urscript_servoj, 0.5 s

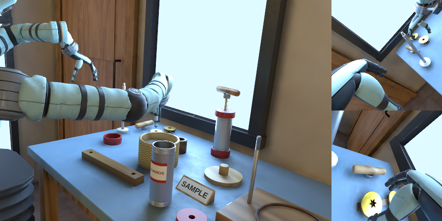R joints 86 33 -54 54 99 -71 9, 698 -71 57, 0 0 -100, 71 71 0, 66, tips 13 0 104, 18 79 105, 4 78 105. L joints 112 72 -71 124 111 -102 110, 486 143 215, 0 0 -100, -100 0 0, 81, tips 13 10 103, 18 -89 104, 3 -90 105. Torso joints 183. Base. Camera -68 -894 387, 68 69 -24, 72 -69 7
servoj([1.5096, 0.5784, -0.9379, 0.9504, 1.7274, -1.2311, 0.1524]) # right
rq_move(47) # right
set_thumb([0.013, 0.000, 0.104]) # right
set_index([0.018, 0.079, 0.105]) # right
set_middle([0.004, 0.078, 0.105]) # right
servoj([1.9480, 1.2538, -1.2379, 2.1558, 1.9326, -1.7866, 1.9256]) # left
rq_move(0) # left
set_thumb([0.013, 0.010, 0.103]) # left
set_index([0.018, -0.089, 0.104]) # left
set_middle([0.003, -0.090, 0.105]) # left
set_torso([0.183])
set_base([0.000, 0.000, 0.0000])

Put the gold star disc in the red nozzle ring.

servoj([1.4561, 0.5464, -0.9406, 0.9188, 1.6824, -1.1642, 0.1010]) # right
rq_move(46) # right
set_thumb([0.013, -0.001, 0.105]) # right
set_index([0.018, 0.079, 0.106]) # right
set_middle([0.004, 0.079, 0.105]) # right
